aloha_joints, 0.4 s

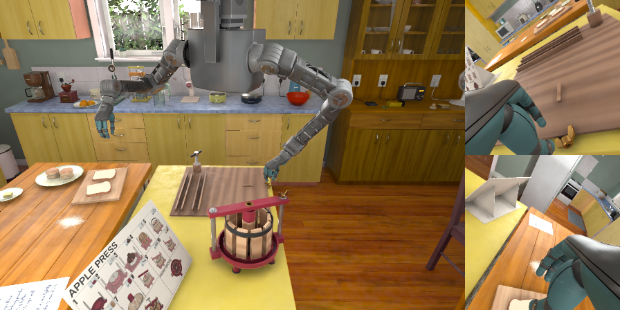R joints -33 48 28 128 61 -64 -8, 391 -398 1202, 1 1 -100, 94 34 1, 36, tips 15 22 124, 24 72 126, 6 72 125, -10 40 66. L joints -45 62 -61 103 78 40 -59, -39 248 918, 9 -6 -99, -77 63 -10, 11, tips 15 -28 124, 15 -66 125, 6 -43 74, -10 -40 66. Torso joints 739. Base. Camera 1208 697 1692, -79 -43 -44, -48 88 0
[-0.780, 1.081, -1.066, 1.793, 1.353, 0.694, -1.032, 0.12, 0.015, -0.028, 0.124, 0.015, -0.066, 0.125, 0.006, -0.043, 0.074, -0.010, -0.040, 0.066, -0.578, 0.840, 0.487, 2.231, 1.061, -1.113, -0.142, 0.37, 0.015, 0.022, 0.124, 0.024, 0.072, 0.126, 0.006, 0.072, 0.125, -0.010, 0.040, 0.066, 0.739, 0.000, 0.000, 0.000]

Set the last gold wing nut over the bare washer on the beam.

[-0.770, 1.055, -1.083, 1.754, 1.312, 0.692, -1.010, 0.13, 0.015, -0.028, 0.124, 0.015, -0.065, 0.125, 0.006, -0.043, 0.074, -0.010, -0.040, 0.066, -0.578, 0.840, 0.488, 2.231, 1.061, -1.113, -0.142, 0.37, 0.015, 0.022, 0.124, 0.023, 0.073, 0.126, 0.006, 0.072, 0.125, -0.010, 0.040, 0.066, 0.739, 0.000, 0.000, 0.000]
